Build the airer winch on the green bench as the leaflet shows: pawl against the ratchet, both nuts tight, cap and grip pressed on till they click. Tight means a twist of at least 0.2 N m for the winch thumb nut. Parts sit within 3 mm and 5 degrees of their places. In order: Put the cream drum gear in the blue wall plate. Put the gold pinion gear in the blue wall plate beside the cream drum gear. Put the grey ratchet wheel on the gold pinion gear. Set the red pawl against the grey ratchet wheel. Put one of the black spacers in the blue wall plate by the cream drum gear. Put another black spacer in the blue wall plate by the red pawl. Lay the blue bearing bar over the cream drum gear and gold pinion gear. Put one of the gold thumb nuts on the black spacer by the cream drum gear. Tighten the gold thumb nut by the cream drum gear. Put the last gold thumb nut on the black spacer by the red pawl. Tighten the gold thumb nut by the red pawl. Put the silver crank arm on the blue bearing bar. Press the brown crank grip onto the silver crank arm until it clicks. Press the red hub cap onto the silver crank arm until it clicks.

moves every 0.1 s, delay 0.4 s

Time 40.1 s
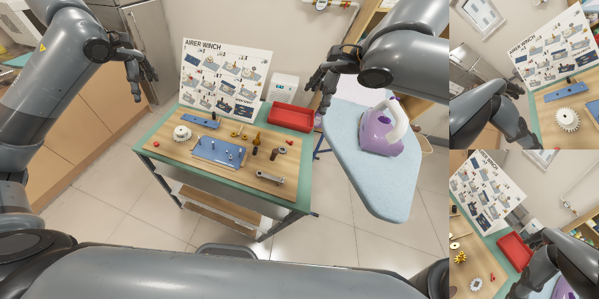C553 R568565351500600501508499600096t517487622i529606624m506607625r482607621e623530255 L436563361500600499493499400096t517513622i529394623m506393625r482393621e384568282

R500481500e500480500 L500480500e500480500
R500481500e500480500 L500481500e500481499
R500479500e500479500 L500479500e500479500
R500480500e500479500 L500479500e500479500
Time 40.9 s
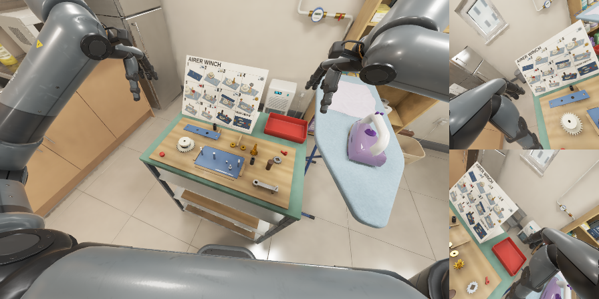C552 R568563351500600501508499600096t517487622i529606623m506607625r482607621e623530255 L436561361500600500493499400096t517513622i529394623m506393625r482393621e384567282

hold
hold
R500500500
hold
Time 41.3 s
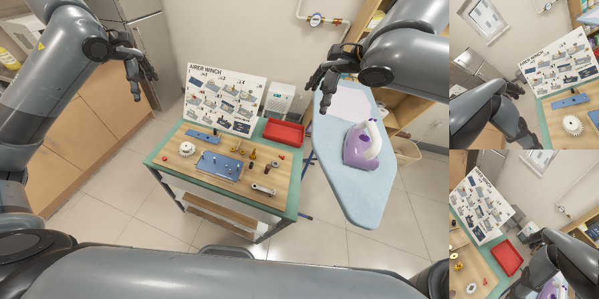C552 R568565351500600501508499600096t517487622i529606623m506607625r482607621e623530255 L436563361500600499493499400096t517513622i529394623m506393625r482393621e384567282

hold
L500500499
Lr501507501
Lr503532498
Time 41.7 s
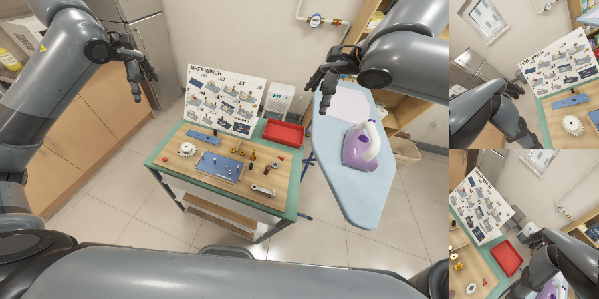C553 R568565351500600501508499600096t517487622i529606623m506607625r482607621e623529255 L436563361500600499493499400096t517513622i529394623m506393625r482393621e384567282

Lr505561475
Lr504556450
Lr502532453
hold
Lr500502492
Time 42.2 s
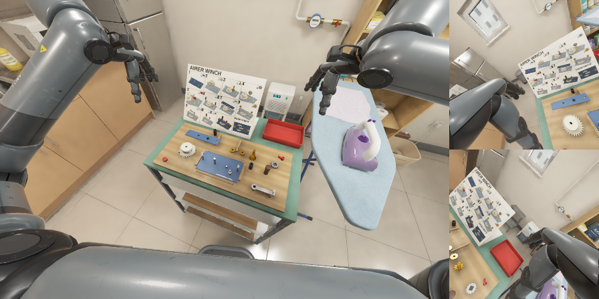C552 R568565351500600501508499600096t517487622i529606623m506607625r482607621e623529255 L436563361500600500493499400096t517513622i529394623m506393625r482398622e384567282

Lr500500495
L501504500500504500500t500495501i500504501m500505500r500499496
L503513500500512500500t500490502i499510501m500511500
L505524500500520500500t500487502i499511501m500512500
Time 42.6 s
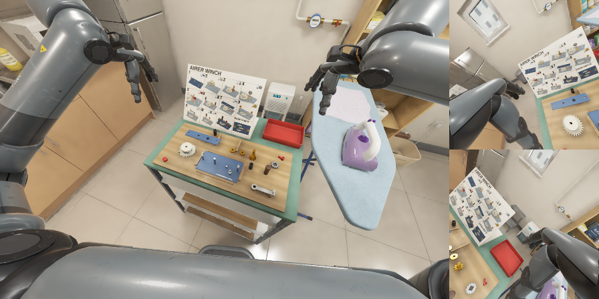C552 R568565351500600501508499600096t517487622i529606623m506607625r482607621e623529255 L436563361500600499493499400096t517513622i529394623m506393625r487460572e384567282

L507532501500527500500t500488501i499511500m500512500
L509539501500533500500i500505500m500505500
L510546501500539500500i500504500m500504500
L511550501500542500500t500505499m500502500
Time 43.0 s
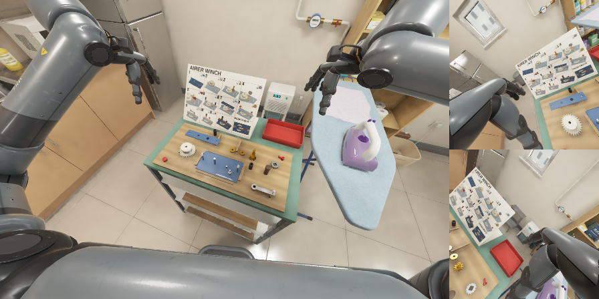C553 R568565351500600501508499600096t517487622i529606623m506607625r482607621e622529255 L436564361499600499489499401096t517511622i529397624m506396625r487460567e384568280

L511551502500543500500t500492500i499508500m500509499r500500498
L512552502500544500500t500500499i500501500m500501500r500499500
L512552502500545500500t500490500i500504500m500503500r500500499
L512550501500544500500t500503499i500496500m500496500r500500501
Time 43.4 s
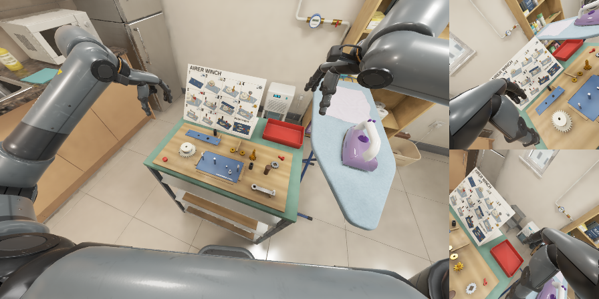C552 R568565351500600501508499600096t517487622i529606623m506607625r482607621e623529255 L440582362499600499441499419071t517497624i528409625m506408625r487460567e384577276

L512550501500544500500m500497500
L511548501500541500500
L509543501500537500500
L507536501500532500500
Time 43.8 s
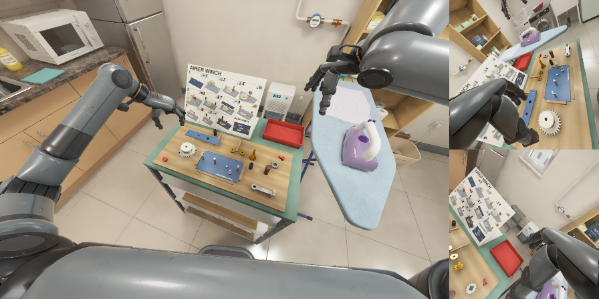C552 R568565351500600501508499600096t517487622i529606623m506607625r482607621e623529255 L444602362499600499407499464065t517494624i527413625m506413624r487459566e390583281

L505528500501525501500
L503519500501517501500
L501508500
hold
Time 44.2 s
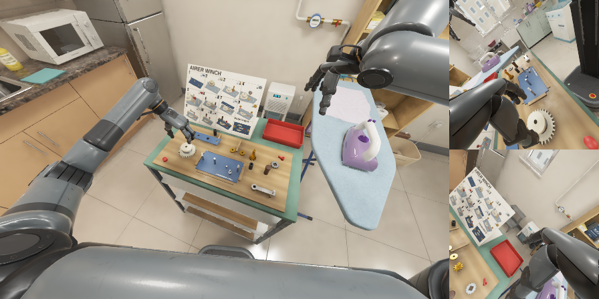C553 R568565351500600501508499600096t517487622i529606623m506607625r482607621e623529255 L449625363499600499405500533070t517497623i527410625m506410624r487460566e402586292

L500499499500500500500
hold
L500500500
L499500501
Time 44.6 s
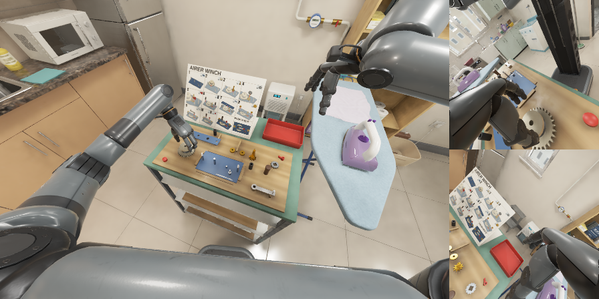C553 R568565351500600501508499600096t517487622i529606623m506607625r482607621e622529255 L451634363499600499417500556070t517497623i527410625m506410624r487460566e408586297

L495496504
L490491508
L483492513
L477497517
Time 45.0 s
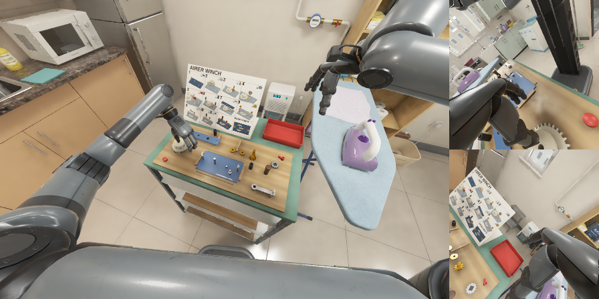C552 R568565351500600501508499600096t517487622i529606623m506607625r482607621e623529255 L451634363499600499417500556070t517497623i527410625m506410624r487460566e408586297

L479504516
L484509512
L491507507501500500500
hold
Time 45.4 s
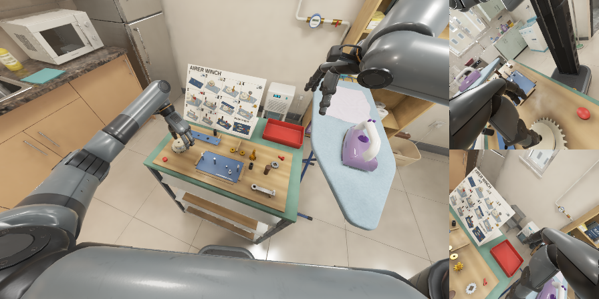C552 R568565351500600501508499600096t517487622i529606623m506607625r482607621e623529255 L447631367499600499417500556070t517497623i527410625m506410624r487460567e409584299

hold
L500500499
hold
L500505500
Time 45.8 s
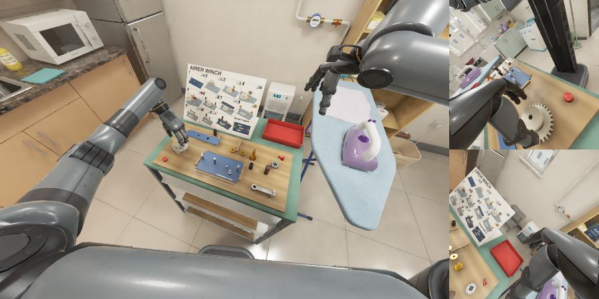C553 R568565351500600501508499600096t517487622i529606623m506607625r482607621e623529254 L440634372500600499417500556070t517497623i527410625m506410624r487460567e412581302

L501510500
L501513499499500499500
L500513499
L500510500500500500500
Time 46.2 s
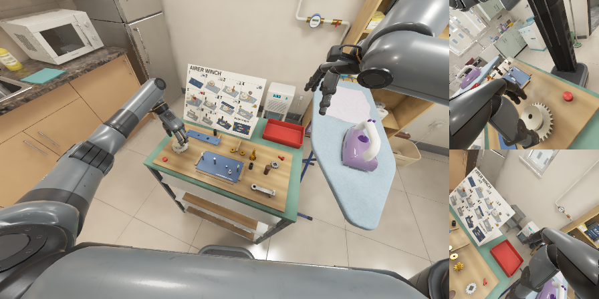C552 R568565351500600501508499600096t517487622i529606623m506607625r482607621e623529255 L440634372500600500417500556070t517497623i527410625m506410624r487460567e412581302

L501507500
L500504500
hold
hold
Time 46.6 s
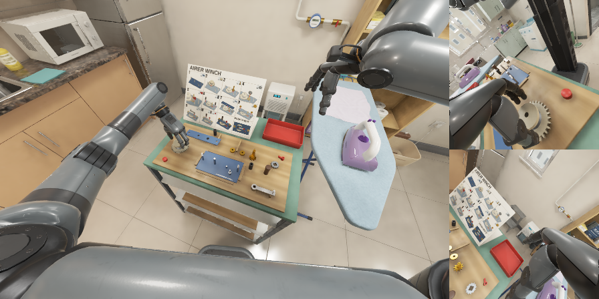C553 R568565351500600501508499600096t517487622i529606623m506607625r482607621e623529255 L440639372501600499417501556070t517497623i527410625m506410624r487460567e413582303

Lt500497500i500501500m500502500
Lt500493500i500504500m500505500
hold
Lt500494500i500504500m500505500
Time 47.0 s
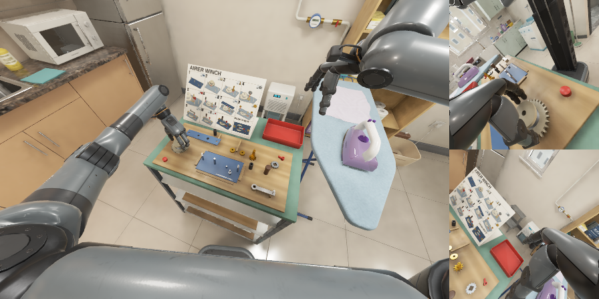C553 R568565351500600501508499600096t517487622i529606623m506607625r482607621e623529255 L440641372500600499417501556070t517497623i527410625m506410624r487460567e414583303

Lt500495500i500504500m500505500
Lt500496500i500505500m500505500
Lt500496500i500504500m500505500
Lt500496500i500505500m500505500
Lt500496500i500505500m500505500
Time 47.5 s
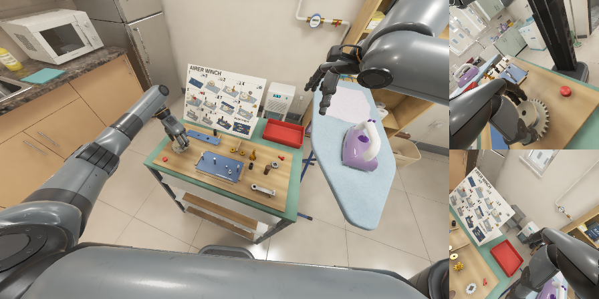C553 R568565351500600501508499600096t517487622i529606623m506607625r482607621e623529255 L440641372500600499417501556059t517490623i527414625m506415624r487460567e414583303

Lt500501500i500505500m500499500
Lt500497500i500501500m500501500
Lt500489499i500503499m500505499r500500498
Lt501481497i500507499m500509498r500500497
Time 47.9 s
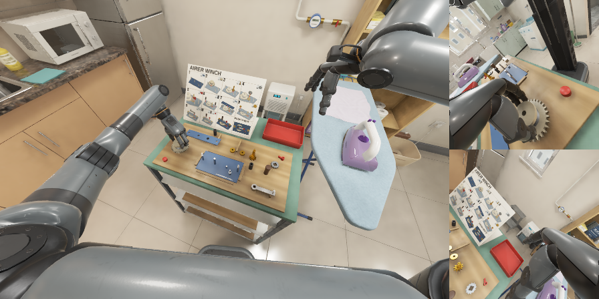C553 R568565351500600501508499600096t517487622i529606623m506607625r482607621e623529255 L440641372500600499417501556050t517486623i527419625m506420625r487460567e414583303

Lt501480497i499509499m500510498
Lt502480497i499511499m500511498r500500497
Lr500500497
hold
Lr500500497
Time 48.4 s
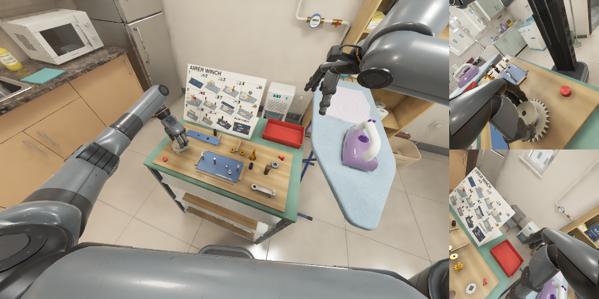C553 R568565351500600501508499600096t517487622i529606623m506607625r482607621e623529255 L440641372500600499417501556046t517484623i526421625m506421625r487460564e414583303

hold
hold
L500495500500498500500t502480496r500499498
L501488500500495500500
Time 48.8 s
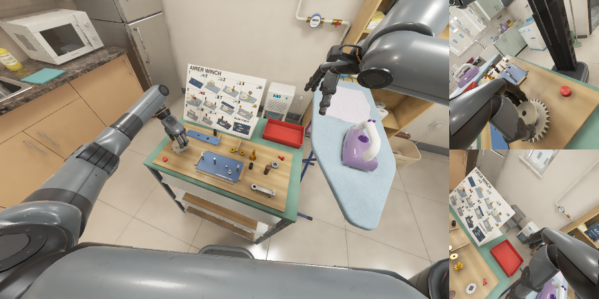C552 R568565351500600501508499600096t517487622i529606623m506607625r482607621e623529255 L440641372500600499417501556046t517484623i526422625m506422625r487460561e414583303

L502479498500490500500
L505473496500485500500r500499499
L513469492500479500500
L524468487500475499500
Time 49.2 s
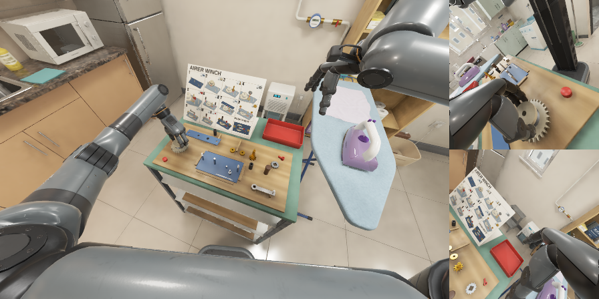C553 R568565351500600501508499600096t517487622i529606623m506607625r482607621e623529255 L440640372500600499417501555046t517484623i526422625m506422625r487459559e414583303

L534475481500472499500
L541486477500471499500
L545494474500470499500
L547497474500469499500
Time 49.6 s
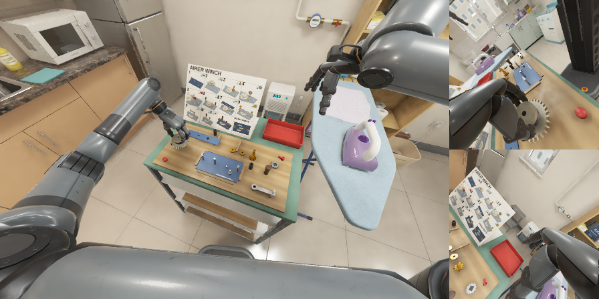C553 R568565351500600501508499600096t517487622i529606623m506607625r482607621e623529255 L443630370500600499407500536046t517484623i526422625m506422625r487458557e406584297

L546499474499470499500
L545499474499471499500
L541500477500474499500
L535502481500478499500
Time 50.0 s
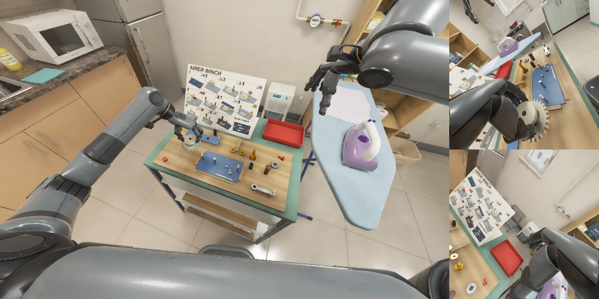C553 R568565351500600501508499600096t517487622i529606623m506607625r482607621e623529255 L462623360499600500401499488046t517484623i526422625m506422625r487458557e399591284

L525505486500483499500
L517507490500487499500
L509506494500492500500
hold
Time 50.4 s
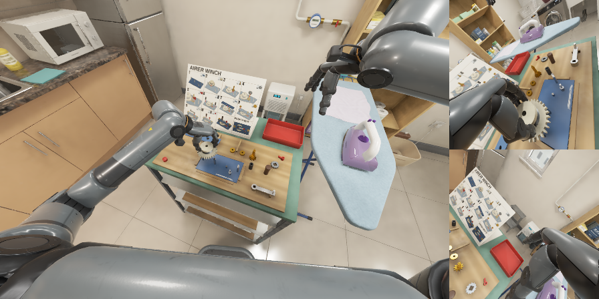C552 R568565351500600501508499600096t517487622i529606623m506607625r482607621e622529255 L480623350500600499414499449046t517484623i526422625m506422625r487458557e400598277

hold
hold
hold
L499506497501501500500
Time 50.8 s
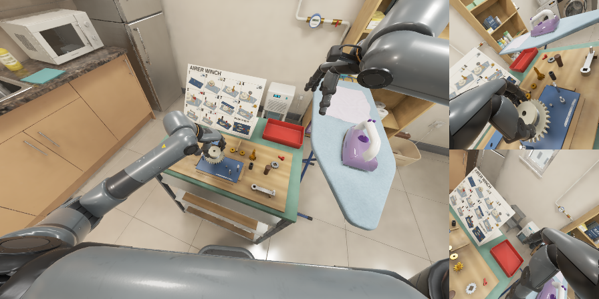C553 R568565351500600501508499600096t517487622i529606623m506607625r482607621e623529255 L486626346500600499424500436046t517484623i526422625m506422625r487458557e404603274

L499511495502501501500
L499510496
L499506498
L500505500
L500504500
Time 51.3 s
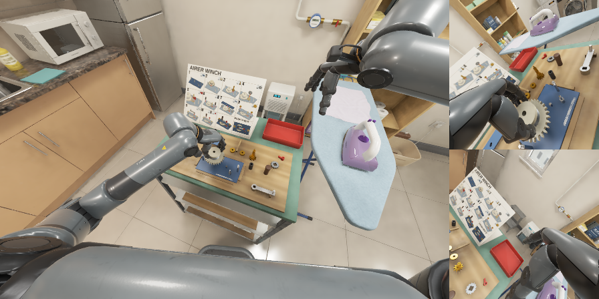C553 R568565351500600501508499600096t517487622i529606623m506607625r482607621e622529255 L486628345500600500423500436046t517484623i526422625m506422625r487458557e403604274

hold
hold
hold
L500506500
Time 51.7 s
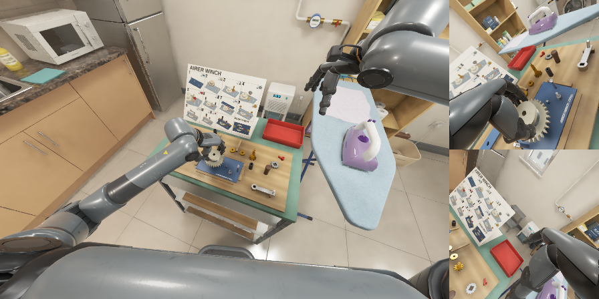C553 R568565351500600501508499600096t517487622i529606623m506607625r482607621e623529255 L486631345499600501423500436046t517484623i526422625m506422625r487458557e403604272

L500514500
L500517500
L500516499
L500512500
L500509500
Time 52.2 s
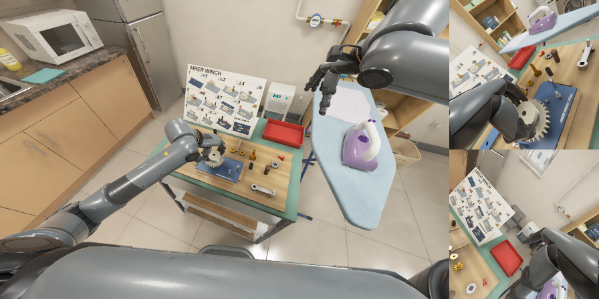C553 R568565351500600501508499600096t517487622i529606623m506607625r482607621e623529255 L486632345499600501423500436046t517484623i526422625m506422625r487458557e403605271

L500506499
L500505499
hold
hold
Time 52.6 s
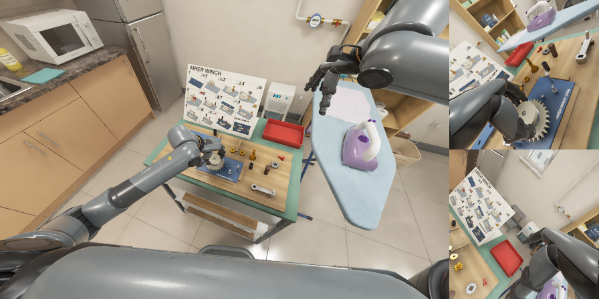C553 R568565351500600501508499600096t517487622i529606623m506607625r482607621e623529255 L486639345499600501423500436046t517484623i526422625m506422625r487458557e404606269

hold
Rr500499500 Lt503480497m500511497r500499499
Rr502480501
Rr504448488
